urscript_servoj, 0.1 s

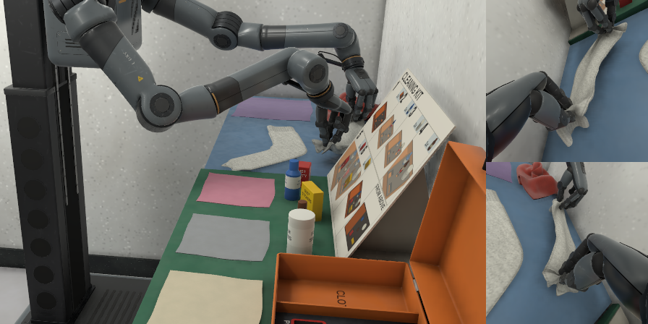R joints 34 15 -23 86 35 -72 -11, 652 -62 867, 1 1 -100, 72 69 1, 0, tips 15 35 124, 23 46 124, 6 48 124, -14 42 56. L joints 56 20 -16 45 60 -70 -48, 738 161 867, 0 -1 -100, -54 84 -1, 0, tips 16 -34 124, 24 -51 125, 6 -49 124, -14 -43 56. Torso joints 653. Base. Camera 563 -1479 1336, -8 93 -36, 99 10 3
servoj([0.5977, 0.2574, -0.4012, 1.4937, 0.6187, -1.2613, -0.1846]) # right
rq_move(255) # right
set_thumb([0.015, 0.035, 0.124]) # right
set_index([0.023, 0.046, 0.124]) # right
set_middle([0.006, 0.048, 0.124]) # right
set_ring([-0.014, 0.042, 0.056]) # right
servoj([0.9808, 0.3437, -0.2864, 0.7894, 1.0428, -1.2240, -0.8440]) # left
rq_move(255) # left
set_thumb([0.016, -0.034, 0.124]) # left
set_index([0.024, -0.051, 0.125]) # left
set_middle([0.006, -0.049, 0.124]) # left
set_ring([-0.014, -0.043, 0.056]) # left
set_torso([0.653])
set_base([0.000, 0.000, 0.0000])

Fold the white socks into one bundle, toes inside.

servoj([0.5745, 0.2699, -0.3951, 1.5560, 0.6211, -1.2952, -0.1772]) # right
set_thumb([0.021, 0.072, 0.106]) # right
set_index([0.023, 0.031, 0.116]) # right
set_middle([0.006, 0.034, 0.115]) # right
set_ring([-0.013, 0.042, 0.057]) # right
servoj([0.9112, 0.3624, -0.2787, 0.9370, 1.0155, -1.2624, -0.7731]) # left
set_thumb([0.021, -0.068, 0.107]) # left
set_index([0.022, -0.030, 0.115]) # left
set_middle([0.006, -0.033, 0.114]) # left
set_ring([-0.013, -0.042, 0.056]) # left
set_base([0.000, 0.000, 0.0003])
